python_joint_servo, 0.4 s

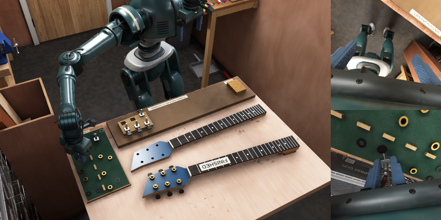R joints 70 86 -71 54 -91 89 41, 336 -710 1013, -1 0 -100, 95 30 -1, 19. L joints 117 5 -75 100 -60 101 -79, 284 -52 1245, 0 0 -100, 0 -100 0, 110. Torso joints 465. Base. Camera 1083 -1002 2036, -49 49 -72, 71 71 0
right.servo_j([1.221, 1.494, -1.243, 0.951, -1.584, 1.545, 0.720])
right.gripper.move(0.019)
left.servo_j([2.041, 0.093, -1.305, 1.744, -1.046, 1.764, -1.372])
left.gripper.move(0.110)
torso.move(0.465)
base.move(0.000, 0.000, 0.000)

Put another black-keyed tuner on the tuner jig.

right.servo_j([1.291, 1.541, -1.176, 1.081, -1.637, 1.674, 0.731])
right.gripper.move(0.013)
left.servo_j([2.041, 0.094, -1.305, 1.745, -1.046, 1.764, -1.372])
